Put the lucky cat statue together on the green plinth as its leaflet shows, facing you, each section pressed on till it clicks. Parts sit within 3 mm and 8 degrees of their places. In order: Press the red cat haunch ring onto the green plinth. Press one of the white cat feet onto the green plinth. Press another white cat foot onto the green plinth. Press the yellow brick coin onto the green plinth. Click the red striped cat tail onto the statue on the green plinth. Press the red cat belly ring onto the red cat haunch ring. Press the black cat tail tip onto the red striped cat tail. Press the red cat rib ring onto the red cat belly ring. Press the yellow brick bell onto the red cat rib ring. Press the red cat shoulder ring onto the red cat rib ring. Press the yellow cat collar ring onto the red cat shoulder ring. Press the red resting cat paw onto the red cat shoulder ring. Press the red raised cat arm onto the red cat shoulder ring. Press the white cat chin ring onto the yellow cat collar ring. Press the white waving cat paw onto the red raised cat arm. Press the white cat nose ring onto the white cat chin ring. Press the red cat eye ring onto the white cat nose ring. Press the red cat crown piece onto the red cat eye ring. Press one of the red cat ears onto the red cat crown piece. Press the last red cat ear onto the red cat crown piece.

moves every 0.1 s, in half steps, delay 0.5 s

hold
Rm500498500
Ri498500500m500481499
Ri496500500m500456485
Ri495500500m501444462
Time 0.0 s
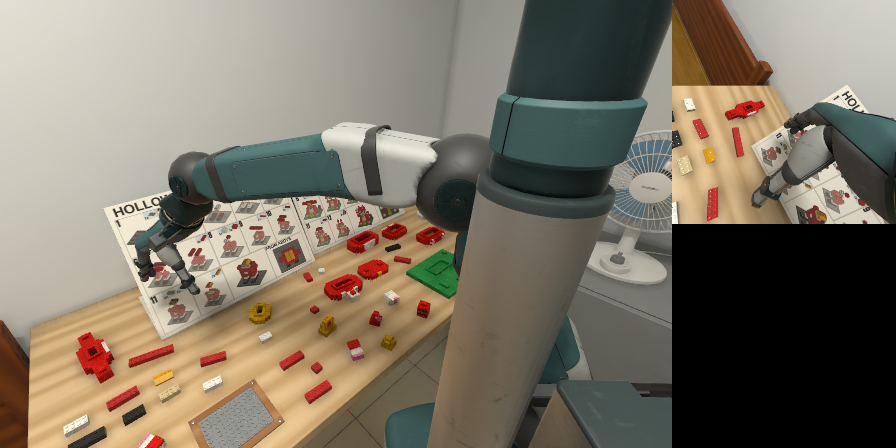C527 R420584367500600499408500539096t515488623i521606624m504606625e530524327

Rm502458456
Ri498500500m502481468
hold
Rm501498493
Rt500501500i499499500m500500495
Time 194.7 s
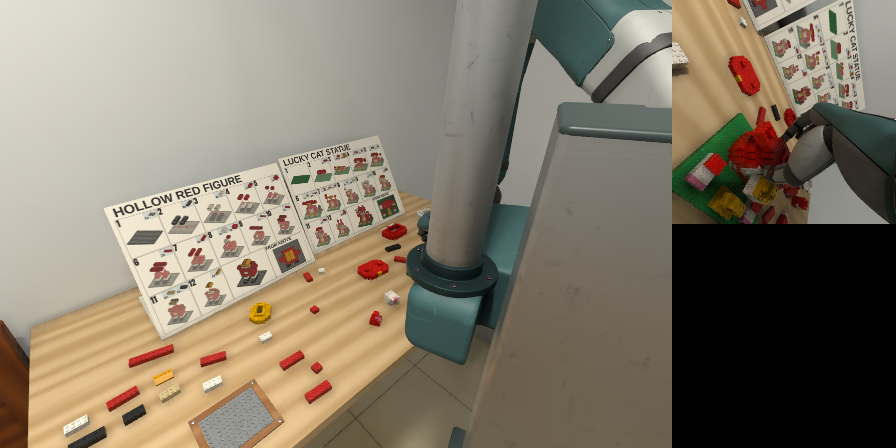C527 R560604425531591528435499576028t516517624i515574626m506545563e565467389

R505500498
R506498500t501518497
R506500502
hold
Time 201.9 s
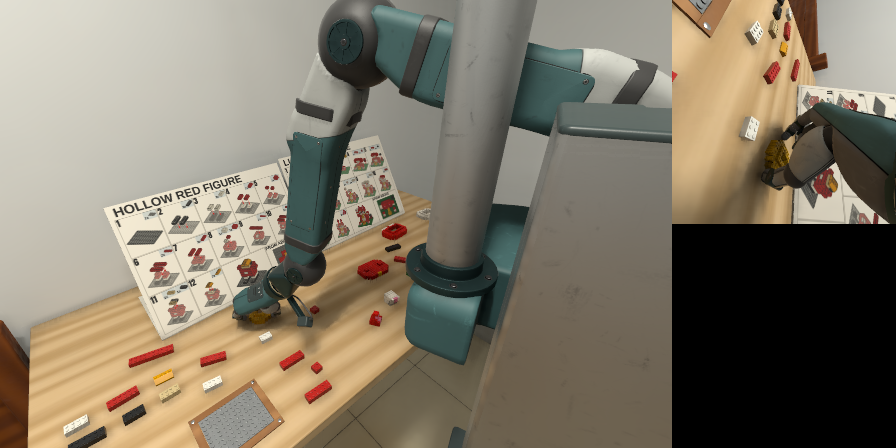C527 R451623386493587549401500486036t515512624i515581626m506543574e506491356

Rt500503500i500496499m500500498
Rm500500497
Rt500505499i500496499m500500497
Rm500500497
Rm500500497
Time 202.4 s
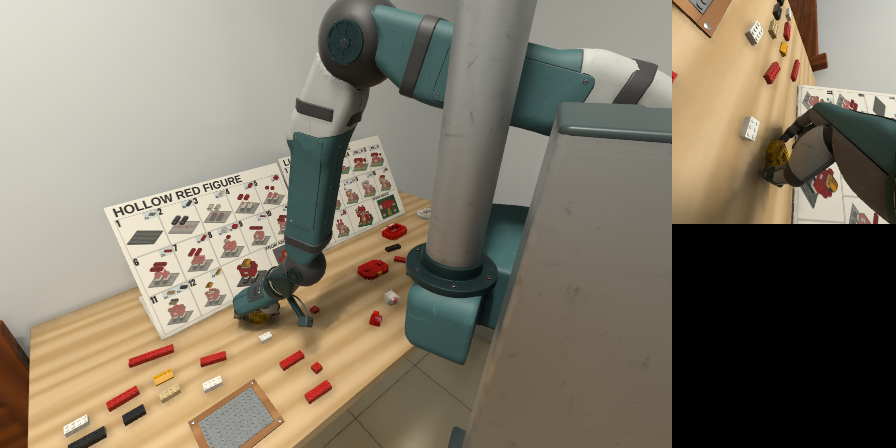C527 R451623386493587549401500486030t515515624i515576626m506543575e506491356

Rt500504500m500500497
hold
hold
hold
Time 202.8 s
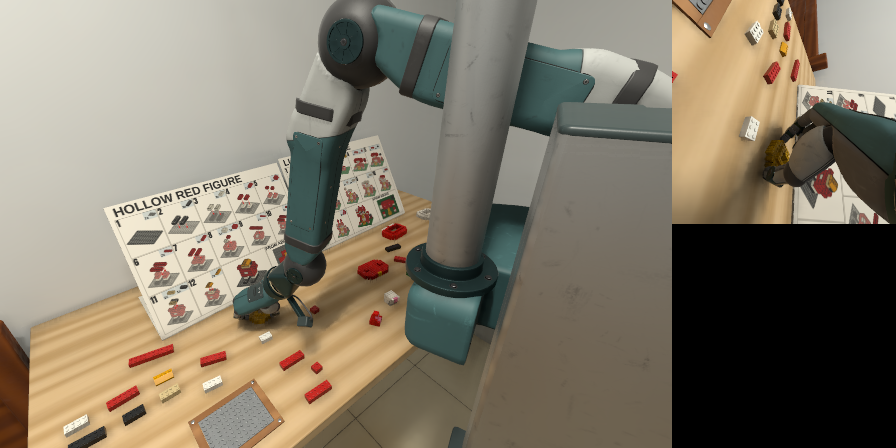C527 R451623386493587549401500486029t515516624i515575625m506543571e506491356

hold
R499498502489510500500
R498498504479520498500
R498498504475524498500
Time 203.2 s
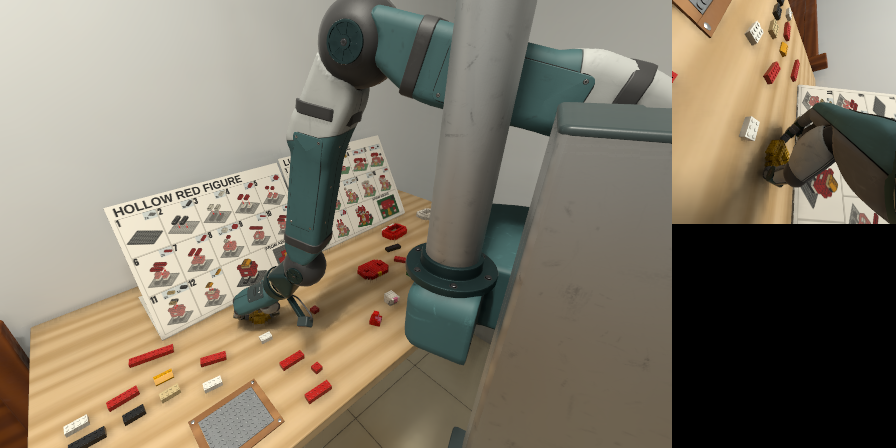C527 R451623386493587549401500486029t515516624i515575625m506544569e506491356

R499498502478522500500
R499498502487516501500
hold
hold
R500482500t501506500i501494500
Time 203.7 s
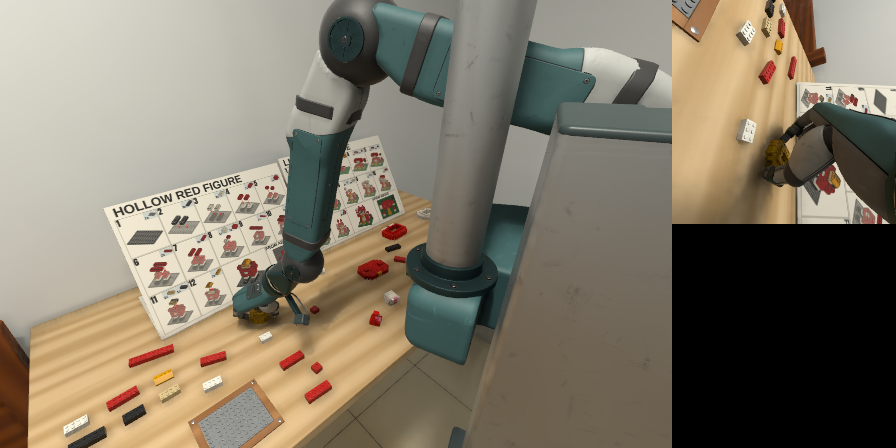C527 R451623386498591541400500495029t515516624i515575625m506543569e507490357

R503464499t501511499i501489499m500500499
R511444500501500498500t502517497i502483497m500501498
R525430502500498494500t501518497i502483496m500500497
R552416511501500492500t501519496i502482496m500500497
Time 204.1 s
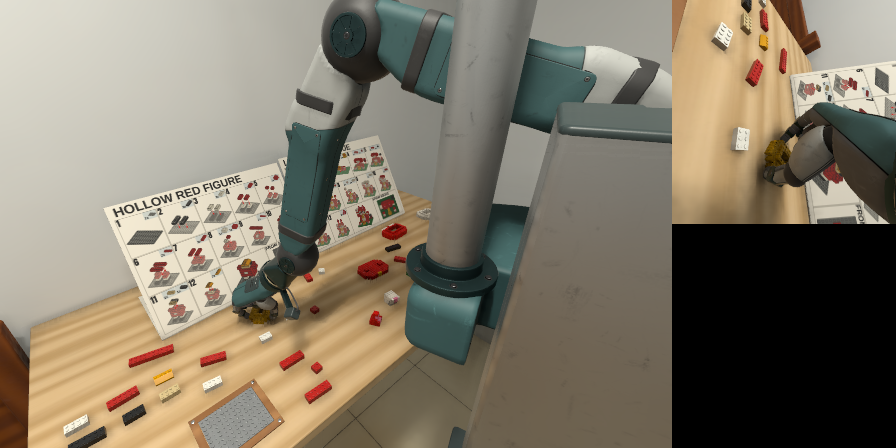C527 R451623386501594534400500504029t515516624i515575625m506543569e507490357

R579412518501504492500m500500497
R600420525501508492500i502482496
R610432532500514494500
R617446541502518496500m500501499
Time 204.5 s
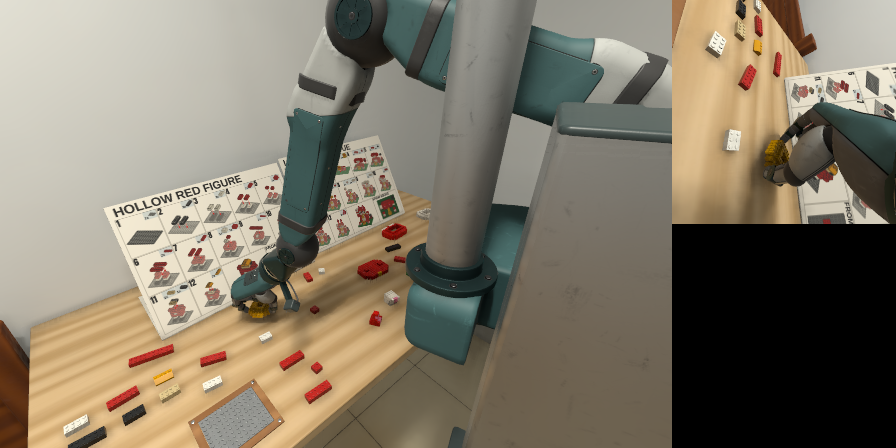C527 R452615386502594534400500504028t515517624i515574626m506544567e511480356

R624456546501522498500
R629466550501526498500
R630474551502528501500
R630484553502532501500
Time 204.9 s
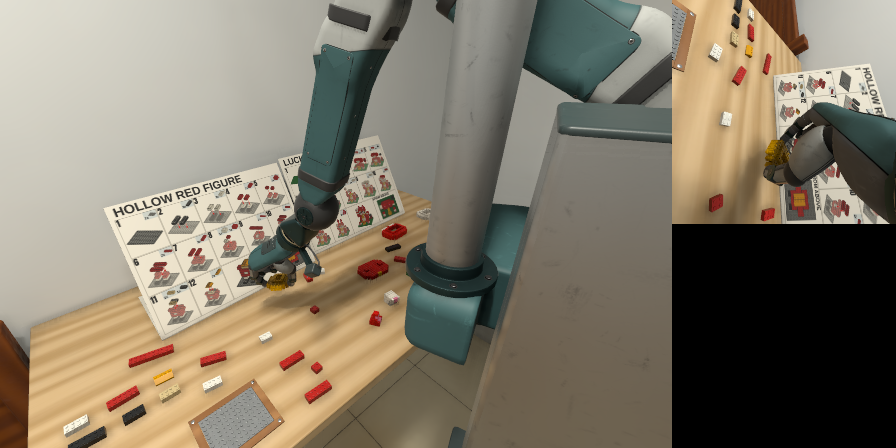C527 R469598389508593535400505507027t515517624i515574625m506544564e524462356

R631490555502534501500
R632494558502538501500
R634498557503538503500
R634500557504540502500
